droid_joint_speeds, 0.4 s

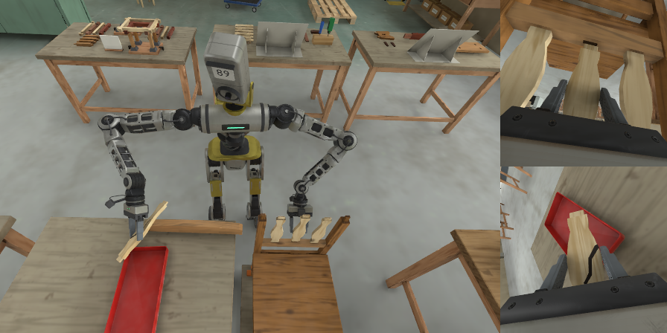R joints 39 89 -52 119 -133 43 98, 479 -403 974, 74 -4 -68, -52 -67 -53, 57. L joints 63 69 -109 119 0 -45 93, 430 279 805, 70 -7 -71, 10 100 0, 57. Torso joints 426. Base. Camera 899 -36 1870, -63 9 -77, 9 100 4

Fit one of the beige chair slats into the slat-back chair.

[0.00, 0.00, 0.00, 0.00, 0.00, 0.00, 0.00, 0.57, -0.07, -0.04, 0.01, -0.04, -0.09, 0.00, 0.08, 0.57, 0.000, 0.000, 0.000, 0.000]
